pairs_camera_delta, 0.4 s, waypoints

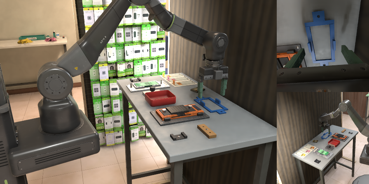R 315 8 1066, 3 94 35, 96 -12 24, 97. Base. Camera 439, -3 -94 -35

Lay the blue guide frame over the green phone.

position x=-2 y=+30 z=+11 rotation rx=+0.0 ry=-0.5 rz=-0.2 | base forward=+0 left=+0 turn_left=+0.0
